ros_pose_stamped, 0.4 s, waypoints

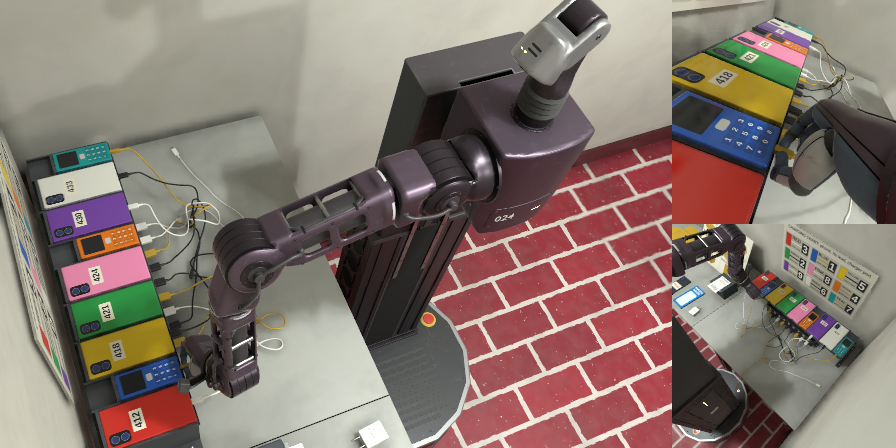R 58 -580 95, -3 -36 -93, -99 10 -1, 0, tips 14 30 90, 15 46 92, 5 38 53, -9 36 47, -18 35 42. Base. Camera 569 -668 1450, -44 30 -84, 39 91 12
pose: {position: {x: 0.0581, y: -0.5798, z: 0.0946}, orientation: {x: 0.658, y: -0.730, z: 0.128, w: 0.134}}
gripper: {position: 0.0000}
thumb: {thumb_x: 0.0135, thumb_y: 0.0298, thumb_z: 0.0902}
index: {index_x: 0.0155, index_y: 0.0463, index_z: 0.0921}
middle: {middle_x: 0.0055, middle_y: 0.0377, middle_z: 0.0527}
ring: {ring_x: -0.0086, ring_y: 0.0359, ring_z: 0.0466}
little: {little_x: -0.0184, little_y: 0.0353, little_z: 0.0424}
base: {forward: 0.0000, left: 0.0000, turn_left: 0.000}

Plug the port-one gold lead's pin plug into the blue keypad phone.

pose: {position: {x: 0.0574, y: -0.5789, z: 0.0947}, orientation: {x: 0.658, y: -0.730, z: 0.127, w: 0.133}}
gripper: {position: 0.0154}
thumb: {thumb_x: 0.0125, thumb_y: 0.0191, thumb_z: 0.0903}
index: {index_x: 0.0145, index_y: 0.0579, index_z: 0.0914}
middle: {middle_x: 0.0055, middle_y: 0.0367, middle_z: 0.0587}
ring: {ring_x: -0.0086, ring_y: 0.0339, ring_z: 0.0516}
little: {little_x: -0.0184, little_y: 0.0333, little_z: 0.0464}
base: {forward: 0.0002, left: 0.0001, turn_left: 0.000}
